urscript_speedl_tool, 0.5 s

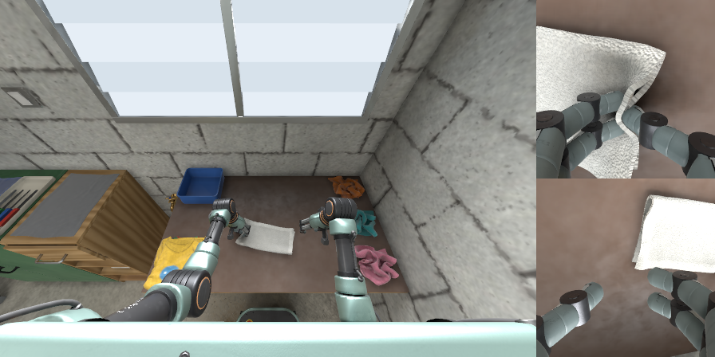R 174 696 311, -17 97 17, -98 -17 -2, 36, tips 0 -27 146, 12 26 146, -12 26 146. L -124 839 356, 20 98 -3, -97 21 16, 0, tips 0 6 141, 12 -9 145, -12 -6 144. Base. Head 0 50. Camera 858, 0 77 64, 100 0 0

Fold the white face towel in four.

speedl(in_tool([0.000, 0.000, 0.000, 0.00, 0.00, 0.00]), a=5) # right
rq_move(181) # right
set_thumb([0.000, 0.000, 0.000]) # right
set_index([0.000, 0.000, 0.000]) # right
set_middle([0.000, 0.000, 0.000]) # right
speedl(in_tool([0.001, -0.023, -0.041, 0.07, 0.02, 0.01]), a=5) # left
rq_move(255) # left
set_thumb([0.000, -0.003, -0.001]) # left
set_index([0.000, 0.000, 0.000]) # left
set_middle([0.000, 0.002, 0.000]) # left
set_base([0.000, 0.000, 0.000])
set_head([0.00, 0.00])
